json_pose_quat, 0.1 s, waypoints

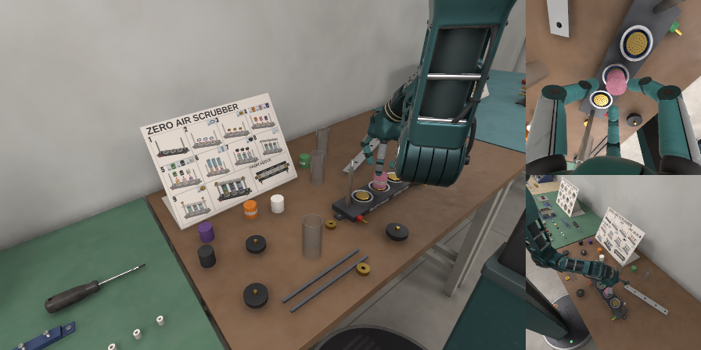R 287 -211 904, 0 0 -100, -100 1 0, 50, tips 0 -34 152, 28 16 152, -29 17 152. Base. Camera -113 436 1336, 72 -45 -53, -57 -82 -8
{"arm": {"position": [0.287, -0.211, 0.904], "rotation": [0.002, 0.703, -0.711, 0.001], "gripper": 0.050, "thumb": [0.000, -0.034, 0.152], "index": [0.028, 0.016, 0.152], "middle": [-0.029, 0.017, 0.152]}, "base": [0.000, 0.000, 0.000]}

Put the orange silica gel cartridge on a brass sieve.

{"arm": {"position": [0.299, -0.202, 0.918], "rotation": [0.001, 0.697, -0.717, -0.001], "index": [0.027, 0.016, 0.152]}}
